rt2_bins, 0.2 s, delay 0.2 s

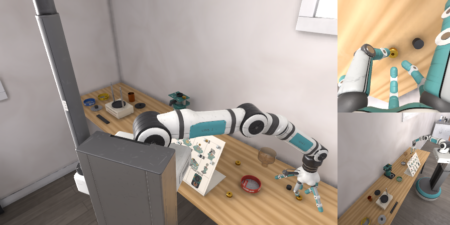R 460 -574 50, 0 0 -100, 80 -59 0, 37, tips 0 -26 146, 113 -37 129, 16 21 147, -15 22 146, -113 -36 129. Base. Camera -498 -319 983, 79 35 -51, 39 -92 -4

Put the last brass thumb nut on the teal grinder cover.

0 127 128 120 128 128 130 196 128 128 128 128 128 128 128 128 128 128 128 128 128 128 128 128 128 128
